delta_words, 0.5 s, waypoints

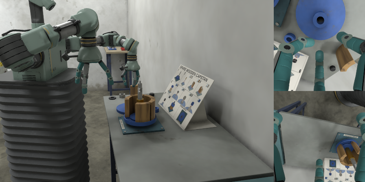R -180 272 952, 0 100 0, 12 0 99, 142, tips 0 -82 147, 71 41 147, -71 41 147. L -28 432 1512, 1 100 -1, -97 2 24, 40, tips 0 45 147, 17 -10 147, -17 -9 146. Base. Camera 599, 0 30 95, 100 0 0

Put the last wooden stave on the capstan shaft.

R away 1 tipaway 0 L right 9 down 32 away 182 ccw 6 tipleft 1 open 1t500501500i500501499m500500500 B500500500
